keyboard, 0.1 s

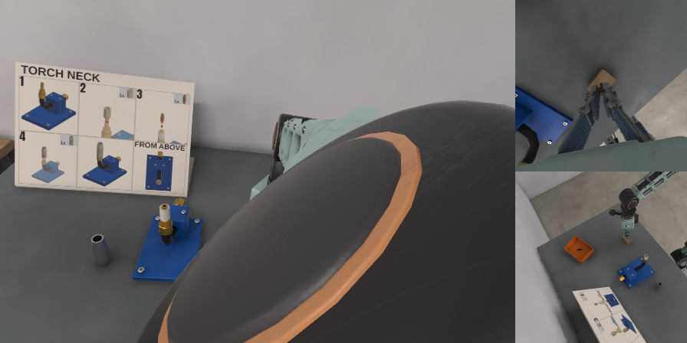R 90 474 352, 1 100 0, 83 -1 -55, 8. Camera 544, 9 59 81, 99 -15 0

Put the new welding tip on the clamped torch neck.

> a8 r19 w1 q2 x8
